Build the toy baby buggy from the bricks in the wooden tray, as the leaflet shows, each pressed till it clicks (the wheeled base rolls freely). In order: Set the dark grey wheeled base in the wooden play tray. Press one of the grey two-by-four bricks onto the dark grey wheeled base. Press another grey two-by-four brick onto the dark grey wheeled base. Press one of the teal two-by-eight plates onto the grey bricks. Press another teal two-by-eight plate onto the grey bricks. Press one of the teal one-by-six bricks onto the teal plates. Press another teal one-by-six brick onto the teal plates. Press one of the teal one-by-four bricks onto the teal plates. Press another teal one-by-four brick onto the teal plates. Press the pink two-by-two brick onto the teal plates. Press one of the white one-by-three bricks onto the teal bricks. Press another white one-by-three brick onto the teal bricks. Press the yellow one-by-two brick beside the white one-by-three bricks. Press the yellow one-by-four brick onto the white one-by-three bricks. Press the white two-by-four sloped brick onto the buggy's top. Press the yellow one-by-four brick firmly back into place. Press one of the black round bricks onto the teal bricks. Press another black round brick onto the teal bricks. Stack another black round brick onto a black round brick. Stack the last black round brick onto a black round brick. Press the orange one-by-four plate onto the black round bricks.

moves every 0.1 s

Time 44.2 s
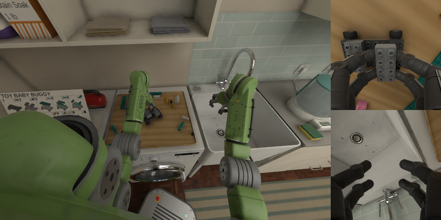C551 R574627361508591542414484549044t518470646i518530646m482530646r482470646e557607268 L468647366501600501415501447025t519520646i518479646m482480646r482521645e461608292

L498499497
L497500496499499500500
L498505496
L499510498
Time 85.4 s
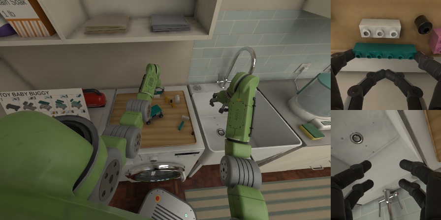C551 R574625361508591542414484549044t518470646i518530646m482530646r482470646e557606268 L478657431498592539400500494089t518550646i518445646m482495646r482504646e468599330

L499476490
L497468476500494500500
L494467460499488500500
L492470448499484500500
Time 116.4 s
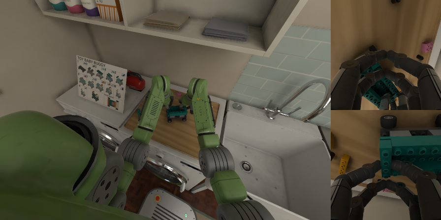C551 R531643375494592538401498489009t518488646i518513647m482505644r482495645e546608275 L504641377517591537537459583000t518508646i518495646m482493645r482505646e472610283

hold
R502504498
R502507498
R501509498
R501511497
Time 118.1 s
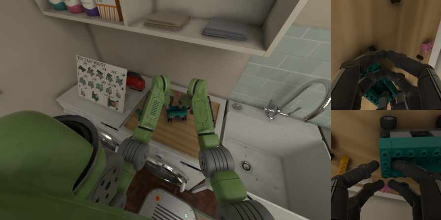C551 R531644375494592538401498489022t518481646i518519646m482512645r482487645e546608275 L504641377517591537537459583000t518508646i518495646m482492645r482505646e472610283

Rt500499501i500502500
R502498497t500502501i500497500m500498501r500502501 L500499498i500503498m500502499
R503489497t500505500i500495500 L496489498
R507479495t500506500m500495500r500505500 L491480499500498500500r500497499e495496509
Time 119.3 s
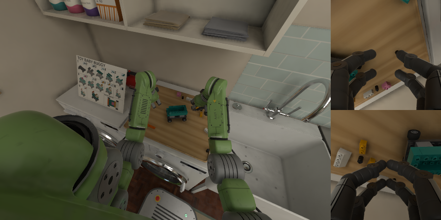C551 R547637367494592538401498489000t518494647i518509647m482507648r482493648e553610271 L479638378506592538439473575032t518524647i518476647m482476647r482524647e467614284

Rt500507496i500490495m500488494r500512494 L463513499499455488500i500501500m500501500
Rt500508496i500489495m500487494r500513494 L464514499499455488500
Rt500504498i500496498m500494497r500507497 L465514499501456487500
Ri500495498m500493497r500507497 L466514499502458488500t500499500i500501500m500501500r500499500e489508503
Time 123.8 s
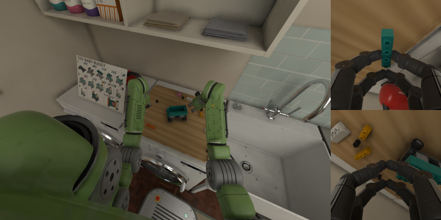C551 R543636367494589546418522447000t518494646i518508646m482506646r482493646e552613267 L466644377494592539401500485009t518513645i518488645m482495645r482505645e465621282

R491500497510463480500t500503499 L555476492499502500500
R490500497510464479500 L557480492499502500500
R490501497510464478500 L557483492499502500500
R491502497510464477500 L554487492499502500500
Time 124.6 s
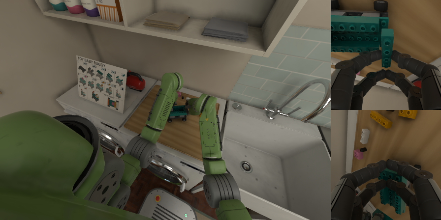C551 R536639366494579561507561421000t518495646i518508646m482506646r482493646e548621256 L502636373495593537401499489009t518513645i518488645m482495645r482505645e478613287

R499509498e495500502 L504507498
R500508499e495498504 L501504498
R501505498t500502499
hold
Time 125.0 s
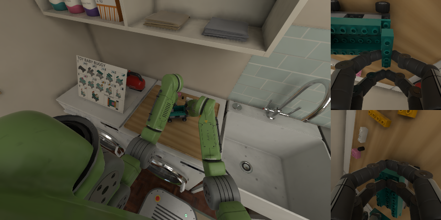C551 R536641366494579561508562422000t518495646i518508646m482506645r482493645e548622255 L503637373496593537401499490009t518513645i518488645m482495645r482505645e478615286

hold
hold
hold
hold
L501506499
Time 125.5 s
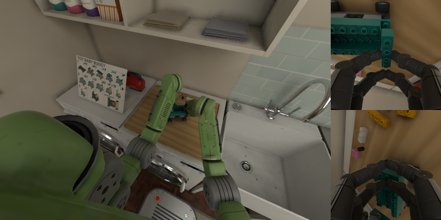C551 R536641366494579561508562422000t518495646i518508646m482506645r482493645e548622255 L503637373496593537401499490009t518513645i518488645m482495645r482505645e478615287

L502512499500500501500
R501501499 L502513499
L502510499
L501507499
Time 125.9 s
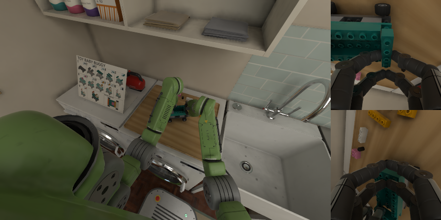C551 R536641366494579561508562422000t518495646i518508646m482506645r482493645e548622255 L503642373495593537401499490009t518513645i518488645m482495645r482505645e478617286

L502504498
L502503498
L501504498
L500504499
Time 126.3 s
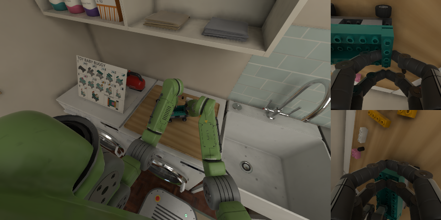C551 R536641366494579561508562422000t518495646i518508646m482506645r482493645e548622255 L504644373495593537401499490009t518513645i518488645m482495645r482505645e478618286

hold
L501501499
hold
hold
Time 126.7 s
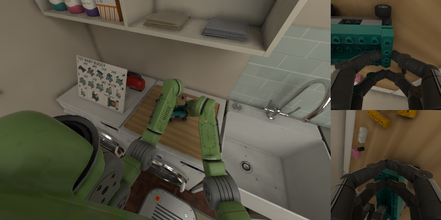C551 R536641367494579561508562422000t518495646i518508646m482506645r482493645e548622255 L504644373495593537401499490009t518513645i518488645m482495645r482505645e478618286

hold
Rr500503499 L501504499
L501506499
L500508498
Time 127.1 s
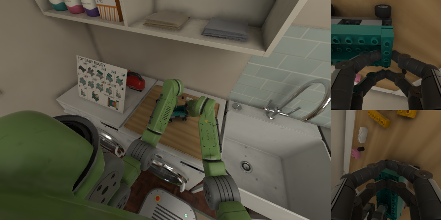C551 R536641367494579561508562422000t518495646i518508646m482506645r482493646e548622255 L504644373495593537401499490009t518513645i518488645m482495645r482505645e478618286

L500510498
hold
hold
hold
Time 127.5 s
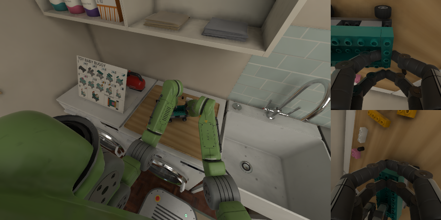C551 R536641367494579561508562422000t518495646i518508646m482506645r482493646e548622256 L504645374495593537401499489009t518513645i518488645m482495645r482505645e478618286

Rt500503499 L501504499
L501501499t500480490i500531483m500528482r500472482
L500500499t500493497i500511496m500511495r500490495
Lt500501500i500500501m500499500r500501500
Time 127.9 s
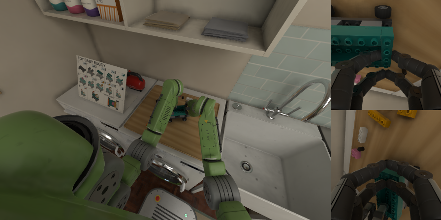C551 R536641367494579561508562422000t518495646i518508646m482506645r482493646e548622255 L504645373495593537401499490010t518513645i518488646m482495645r482505645e478618286

Lt500501500i500499500
Lt500501500i500499500m500499500r500501500
Lt500501499i500498499m500499499r500501499
Lt500506500i500494500m500493500r500507500
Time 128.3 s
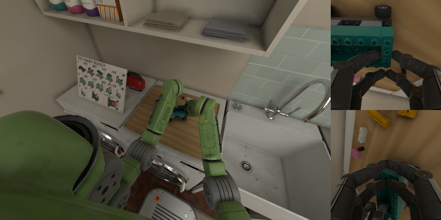C551 R536641367494579561508562422000t518495646i518508646m482506645r482493646e548622255 L503645373495593537401499490014t518516645i518486646m482493646r482508645e478618286

Lt500508501i500493501m500488501r500511501
Lt500506501i500492501m500489501r500511501
Lt500501501i500493501
R501499498 L501498499t500501501i500491501m500493501r500507501
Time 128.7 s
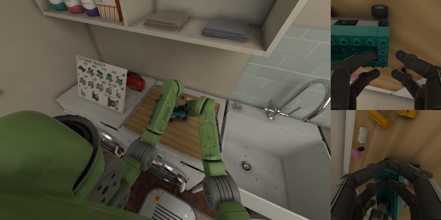C551 R536641367494579561508562422000t518495646i518508646m482506645r482493646e548622255 L503645373495593537401499490028t518523646i518479646m482482646r482518646e478618286

R504490496 L501488499t500507500i500485500m500489500r500511500
R509480492500501501500t500502499 L503476502500501500500i500489500m500490500r500510500
R522480481496504502500 L510473516502504500500i500496500r500507500
R535487470491507504500 L517478534505506499500t500502500i500502500
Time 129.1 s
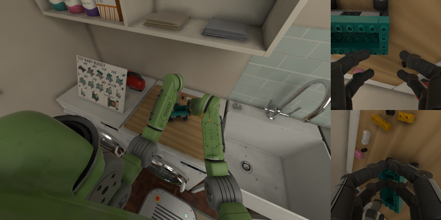C551 R540635363494580560505560420000t518495646i518508646m482506645r482493646e550620254 L505637376496593538400499492046t518529646i518467646m482471646r482529646e480614289

R545496463488508505500 L523493548506508499500
R548502461488509505500 L526507555507510499500
R548506460487509504500 L527515558508510499500e506494534
R548507459487509503500 L526518558509510498500e505493533
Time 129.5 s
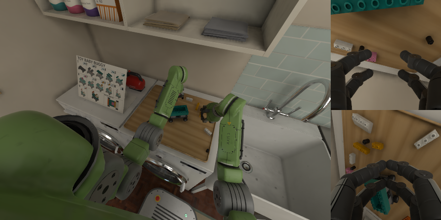C551 R558635347495588547491546412000t518495646i518508646m482506645r482493646e556619249 L515638398502589545400500504044t518530646i518470646m482470646r482530646e486610303

R548508459488509503500 L525520555510510498500e504492533
R548511458488510503500 L524521552510509499500e504491531
R548512459487510502500 L520517542508507499500e503488528
R548513460487510502500 L515513530506505499500e500489522
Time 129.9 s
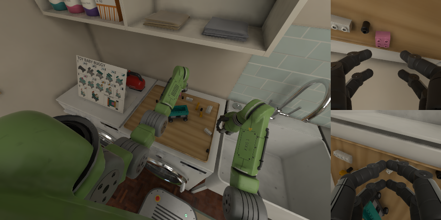C551 R577638330496594533477531408000t518495646i518508646m482506645r482493646e562617243 L525645420509584554401500516044t518530646i518470646m482470646r482530646e490605315

R548513460488510501500e504493500 L508508515504503499500e497493513
R547514459488510501500 L503504504
R547515459488510501500
R547516460488510500500
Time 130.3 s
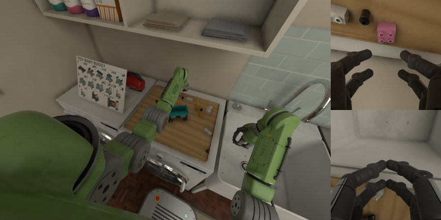C551 R596644313498598517464515408000t518495646i518508646m482506645r482493646e567615239 L527648424511582556402500519044t518530646i518470646m482470646r482530646e491603317

R547516461489510499500
R544515464489509499500
R535513470491507500500
R526510478494505499500
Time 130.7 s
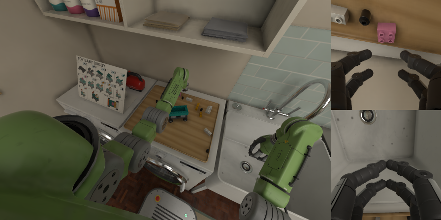C551 R613650299499600503452502412000t518495646i518508646m482506645r482493646e571613238 L527648424511582556402500519044t518530646i518470646m482470646r482530646e491603317

R514506487496503499500
R505503495e496493502 Le495500504
hold
hold
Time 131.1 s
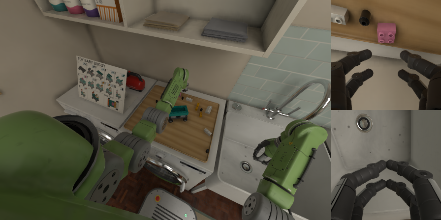C551 R617651296499600500450500413000t518495646i518508646m482506645r482493646e572611237 L527648424511582556402500519044t518530646i518470646m482470646r482530646e491604317

L501508499
L501516499
R501501499 L501522499
L500521499
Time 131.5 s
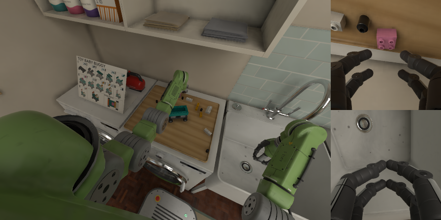C551 R617651296500600500450500413000t518495646i518508646m482506645r482493646e572611238 L527653425511582556402500519044t518530646i518470646m482470646r482530646e491605317

L500517498
L500510497
L501504498
hold
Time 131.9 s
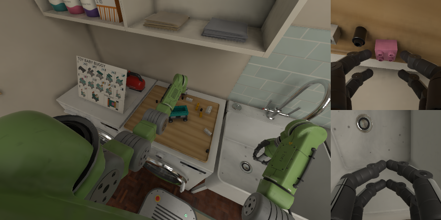C551 R617651296500600500450500413000t518495646i518508646m482506645r482493646e572611237 L527658425511582556402500519044t518530646i518470646m482470646r482530646e491606317

hold
Lt500498500i500503500m500502500r500497500
Lt500496500i500505500m500505500r500495500
Lt500496500
Lt500496500i500505500m500505500r500495500
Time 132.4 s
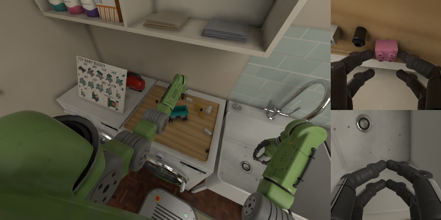C551 R617651296500600500450500413000t518495646i518508646m482506645r482493646e572611237 L527658425511582556402500519037t518526646i518474646m482474646r482526646e491606317

Lt500496500i500505500m500505500r500495500
Lt500496500i500505500r500495500
Lt500496500i500505500m500504500r500495500
Lt500501500i500499500m500504500r500495500
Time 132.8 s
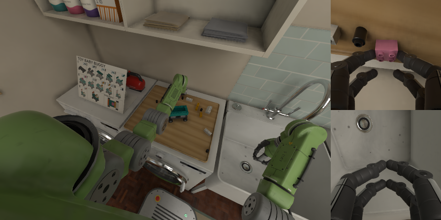C551 R617651296500600500450500413000t518495646i518508646m482506645r482493646e572611237 L527658425511582556402500519029t518523647i518478647m482479646r482520646e491606317

Li500499500m500504500r500495500
L500500498m500504500r500495500
Lm500504500r500495500
Lm500504500r500495500
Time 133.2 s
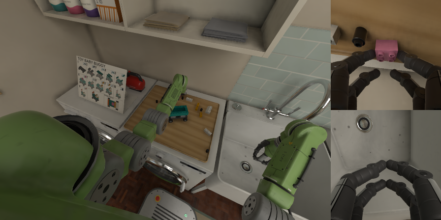C551 R617651296500600500450500413000t518495646i518508646m482506645r482493646e572611237 L527658425511582556402500519032t518524646i518477647m482483646r482515647e491606317

Lm500504500r500495500
Lm500505500r500495500
Lm500505500r500495500
Lm500505500r500495500
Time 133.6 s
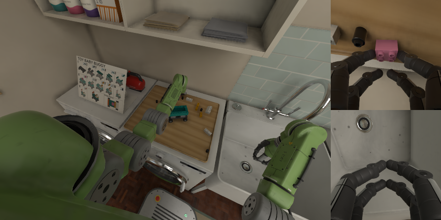C551 R617651296500600500450500413000t518495646i518508646m482506645r482493646e572611237 L527658425511582556402500519032t518524646i518477647m482489646r482509647e491606317

Lm500505500r500495500
Lm500505500
Li500501500m500503500r500499500
Lt500488496i500518494m500516492r500484491
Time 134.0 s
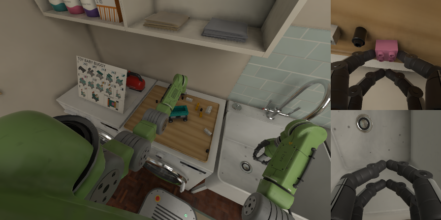C551 R617651296500600500450500413000t518495646i518508646m482506645r482493646e572611237 L527658425511582556402500519031t518524646i518477647m482492647r482506647e491606317

Lt500498500i500503500m500503499r500498499
Lt500497499i500506498m500507497r500492497
Lt500485495i500522492m500523488r500477488
Lt500474488i500536481m500536475r500464474
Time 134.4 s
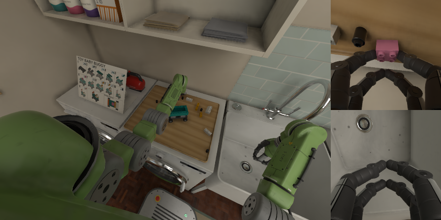C551 R617651296500600500450500413000t518495646i518508646m482506645r482493646e572611237 L527658425511582556402500519026t518522646i518480646m482494646r482504646e491606317

Lt500471486i500540477m500540470r500461469
Lt500471486i500540477r500461469
Lr500461470
hold
Rr500504499
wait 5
Rt500503499 L500499498
hold
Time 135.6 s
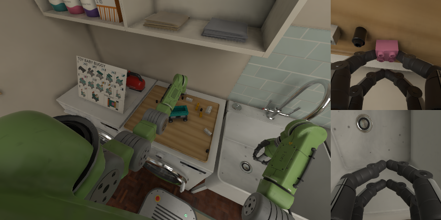C551 R617651296500600500450500413000t518495646i518508646m482507645r482494646e572611237 L527658425511582556402500519025t518521645i518480646m482494646r482504646e491606317

hold
hold
L500489495
L500477490
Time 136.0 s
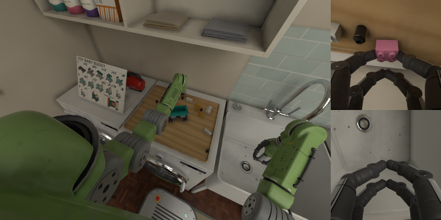C551 R617651296500600500450500413000t518495646i518508646m482507645r482494646e572611237 L526655424511582556402500519025t518521645i518480646m482494646r482504646e490607317

L498468478499497500500
L496466464497494500500
L495468452495492500500
L493473445494491500500
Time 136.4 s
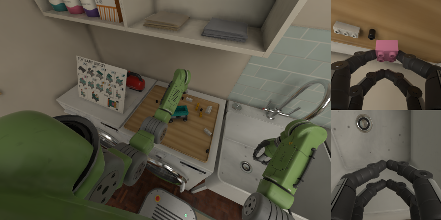C551 R617651296499600500450500413000t518495646i518508646m482507645r482494646e572611237 L525643411508584554401501512025t518521645i518480646m482494646r482504646e489610309

L493479442494490501500
L493482442494490501500
L494486443494490501500
L494490447495490501500
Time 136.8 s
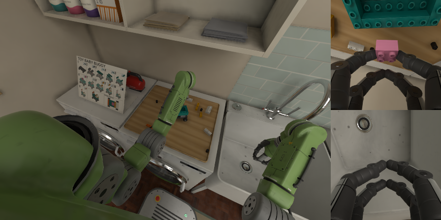C551 R617651296499600500450499413000t518495646i518508646m482507645r482494646e572611238 L521635385500588548400501497025t518521645i518480646m482494646r482504646e487614296

L495498456496491501500
L496504467497494501500
Rt500502499 L498509481
L500510492498499501500
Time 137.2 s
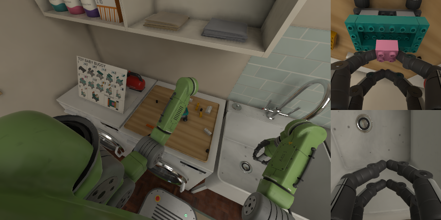C551 R617651296500600500450500413000t518495646i518508646m482507645r482494646e573611238 L519636374496589545400501490025t518521645i518480646m482494646r482504646e485617289

L501507498499499501500
hold
hold
hold
